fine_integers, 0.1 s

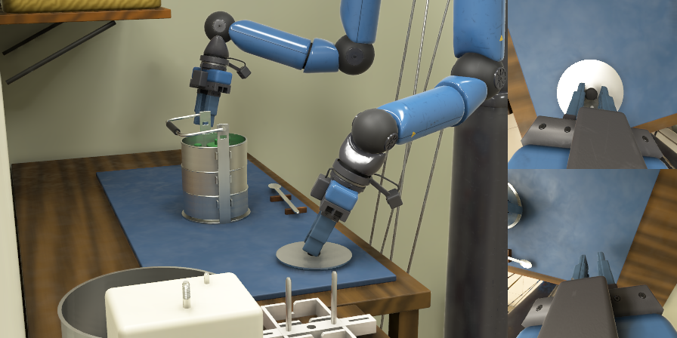R 450 -314 142, 24 11 -97, 42 -91 0, 20. L 413 294 39, 41 -19 -89, -43 -90 0, 28. Base. Camera 905 1519 523, -29 -92 -26, -95 30 -1
45027,-31444,14220,-29858,-6619,-3962,2039,41347,29425,3851,28933,-6506,6853,2836,0,0,0

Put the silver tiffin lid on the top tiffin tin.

45038,-31447,14214,-29858,-6619,-3960,2039,41362,29429,3864,28941,-6491,6861,33,13,6,1
